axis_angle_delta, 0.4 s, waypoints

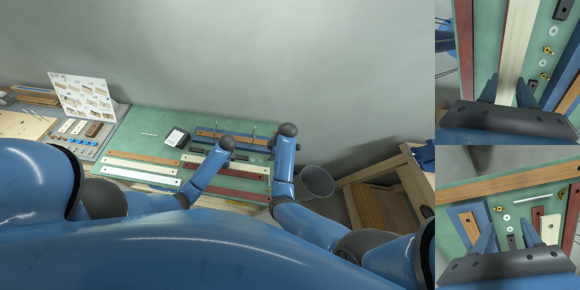R 512 -223 122, 0 0 -100, -100 0 0, 54. L 418 24 107, 1 0 -100, 100 -1 1, 39. Base. Camera 97 12 854, 50 9 -86, 17 -99 0

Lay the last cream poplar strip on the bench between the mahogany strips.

right position: 0.6 11.9 -1.3; rotation: 1.00 0.10 0.01 0.4
left position: -6.2 0.9 -6.7; rotation: -0.27 0.95 0.16 0.4; gripper: 0.0
base: 0.0 0.0 0.0
